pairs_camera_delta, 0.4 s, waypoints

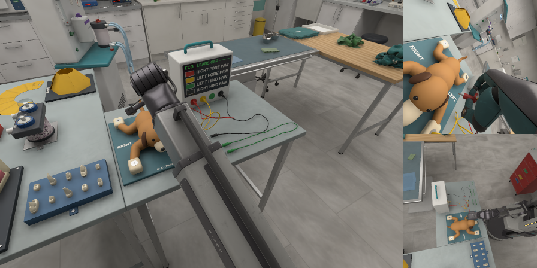R -125 -77 695, 32 55 77, -47 -62 63, 0, tips 18 36 104, 19 58 104, 7 33 71, -8 29 65, -17 30 57. Base. Camera 1437, 0 -74 -67

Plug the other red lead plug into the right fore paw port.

position x=-47 y=+24 z=-27 rotation rx=+6.6 ry=+7.3 rz=-10.2 thumb thumb_x=+0 thumb_y=+4 thumb_z=-3 index index_x=+1 index_y=-5 index_z=-3 middle middle_x=+0 middle_y=+0 middle_z=+0 ring ring_x=+0 ring_y=+0 ring_z=-2 little little_x=+1 little_y=+0 little_z=+1 | base forward=+0 left=+0 turn_left=+0.0
